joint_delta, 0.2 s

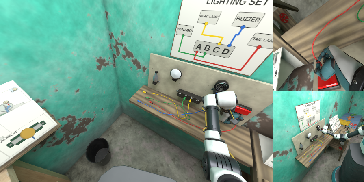R joints 38 13 70 -21 -95 -97, 524 -485 104, 3 -94 -35, 14 35 -93, 1, tips 17 34 106, 19 57 108, 7 45 63, -10 43 56, -22 42 51. Torso joints 342. Base. Head 13 41. Camera 93 14 649, 71 17 -68, 22 -98 -1

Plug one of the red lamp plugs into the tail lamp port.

R514501478500509500499t500504498i501495498m500500500r500500500l501499500 B500500500 E500500
